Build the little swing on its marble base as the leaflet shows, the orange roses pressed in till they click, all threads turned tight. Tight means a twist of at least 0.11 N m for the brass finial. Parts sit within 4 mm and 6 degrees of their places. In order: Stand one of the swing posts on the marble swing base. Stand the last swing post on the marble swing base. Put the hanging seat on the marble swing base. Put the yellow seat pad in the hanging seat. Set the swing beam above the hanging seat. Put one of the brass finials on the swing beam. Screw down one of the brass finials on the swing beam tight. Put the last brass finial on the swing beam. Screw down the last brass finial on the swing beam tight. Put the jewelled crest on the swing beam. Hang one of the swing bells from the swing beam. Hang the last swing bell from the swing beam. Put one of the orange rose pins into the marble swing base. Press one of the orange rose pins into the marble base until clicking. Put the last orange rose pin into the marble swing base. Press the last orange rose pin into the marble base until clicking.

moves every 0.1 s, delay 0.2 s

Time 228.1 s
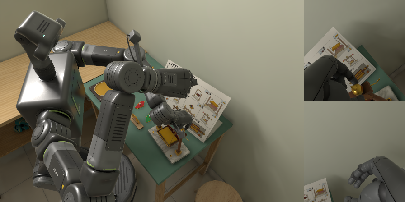C550 R520619366521582554598480492022t515528625i524565626m507565625r490540566l478539560e463634286 L534714384503600502416504445009t516470624i515437625m507455570r490458561l478459556e480661443

Lt497485496
Li503516495
Lt497484495i503516494
Lt498483495i503517494
Lt499482496i503517494
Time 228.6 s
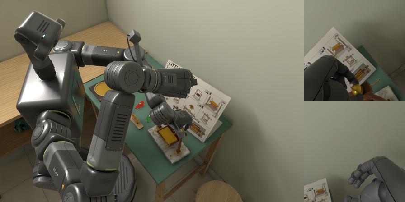C550 R520619366521582554598480492022t515528625i524565626m507565625r490540566l478539560e463634286 L534714384503600502416504445007t513469624i517438626m507455570r490458561l478459556e480661443

Lt500481496
Li501517494
Lt504483496i499517494
Lt497499500i503503500
Lt496502500i504499500
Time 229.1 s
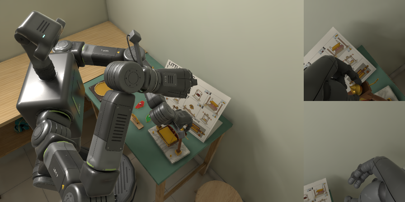C550 R520619366521582554598480492022t515528625i524565626m507565625r490540566l478539560e463634286 L534714384503600502416504445000t505464624i526442625m507455570r490458561l478459556e480661443

Li503497500
Lt501505500i499495500
Lt508507500i493493500
Lt513507500i487494500
Lt513505500i488496500
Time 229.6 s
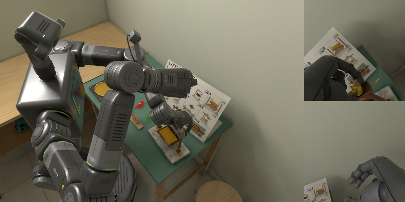C550 R520618366521582554598480492022t515528625i524565626m507565625r490540566l478539560e463634286 L534714384503600502416504445005t502467624i529439626m507455570r490458561l478459556e480661443

Lt508498499i493503499
Lt504489498i499511498
Lt502483496i502517496
Lt497485497i502516496
Lt497486496
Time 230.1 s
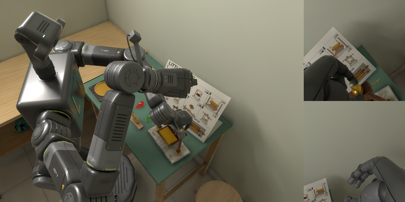C550 R520619366521582554598480492022t515528625i524565626m507565625r490540566l478539560e463634286 L534714384503600502416504445008t517469623i516437625m507455570r490458561l478459556e480661443

Lt497485496i503516495
hold
Lt499483495i504516494
hold
Lt500482496i503517494
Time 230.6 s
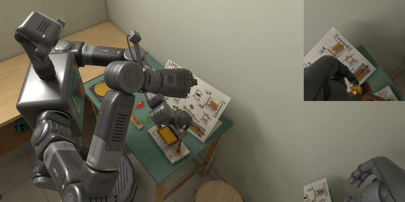C550 R520619366521582554598480492022t515528625i524565626m507565625r490540566l478539560e463634286 L534714384503600502416504445006t512468624i518439626m507455570r490458561l478459556e480661443

Lt502482497
Lt503482497i500517495
Lt497497500i502503500
Lt496501500i504500500
Lt496502500i504499500
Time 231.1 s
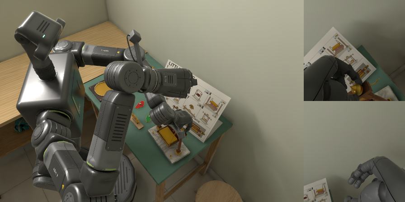C550 R520618366521582554598480492022t515528625i524565626m507565625r490540566l478539560e463634286 L534714384503600502416504445000t505464624i526442626m507455570r490458561l478459556e480661443

Lt499503500i501497500
Lt505506500i495494500
Lt512507500i489493500
Lt515506500i487495500
Lt511501499i491500499
